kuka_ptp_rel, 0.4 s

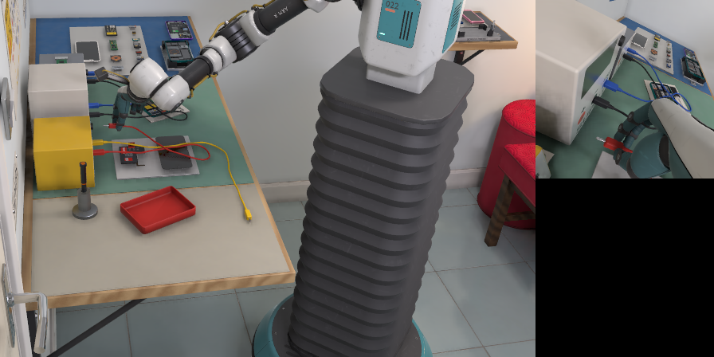R joints -5 48 92 13 -107 142, 284 -613 52, 16 -20 -97, -76 -65 1, 5, tips 15 37 123, 24 58 125, 7 57 124, -10 42 56, -22 42 51. Torso joints 436. Base. Camera 1596 434 1020, -75 -35 -56, -47 88 8

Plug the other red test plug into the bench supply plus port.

PTP_REL {A1 -5.60, A2 3.30, A3 1.88, A4 -0.18, A5 6.24, A6 5.59}
GRIP(0.0)
